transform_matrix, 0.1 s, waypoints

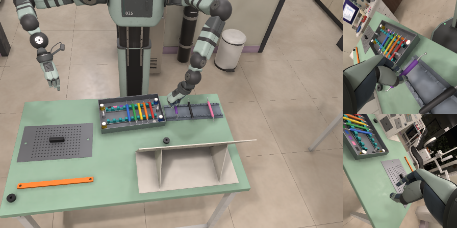R 414 -368 141, 0 0 -100, 94 33 0, 13, tips 12 21 104, 12 58 106, 5 37 62, -8 33 55. L 490 162 66, 0 24 -97, -2 97 24, 0, tips 12 -31 105, 13 -49 106, 5 -37 57, -8 -34 51. Base. Camera 1339 -84 1048, -62 17 -77, 14 98 11
right matrix: -0.335 0.942 0.003 0.414 0.942 0.335 0.003 -0.368 0.002 0.004 -1.000 0.141; gripper: 0.013; thumb: 0.012 0.021 0.104; index: 0.012 0.058 0.106; middle: 0.005 0.037 0.062; ring: -0.008 0.033 0.055
left matrix: -1.000 -0.020 -0.003 0.490 -0.020 0.970 0.242 0.162 -0.002 0.242 -0.970 0.066; gripper: 0.000; thumb: 0.012 -0.031 0.105; index: 0.013 -0.049 0.106; middle: 0.005 -0.037 0.057; ring: -0.008 -0.034 0.051
base: 0.000 0.000 0.000

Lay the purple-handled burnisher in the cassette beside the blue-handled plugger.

right matrix: -0.328 0.945 0.001 0.414 0.945 0.328 0.005 -0.368 0.005 0.003 -1.000 0.141; gripper: 0.014; index: 0.012 0.059 0.105; middle: 0.005 0.037 0.063; ring: -0.008 0.034 0.055
left matrix: -1.000 -0.018 -0.004 0.530 -0.018 0.970 0.241 0.077 0.000 0.241 -0.970 0.080; thumb: 0.013 -0.041 0.102; index: 0.014 -0.039 0.103; middle: 0.005 -0.037 0.055; ring: -0.008 -0.034 0.049
